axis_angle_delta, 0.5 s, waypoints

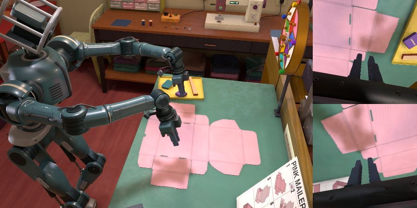R 663 -143 1011, 32 0 -95, 1 100 0, 15. L 642 208 1002, 22 1 -98, 1 100 2, 16. Base. Camera 765 -1011 1848, -16 78 -60, 98 20 -1

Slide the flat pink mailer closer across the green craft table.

right position: 6.1 -4.0 -8.4; rotation: 0.03 -1.00 0.03 9.6
left position: 5.9 3.2 -7.8; rotation: 0.03 -1.00 -0.01 7.8
base: 0.0 0.0 0.0
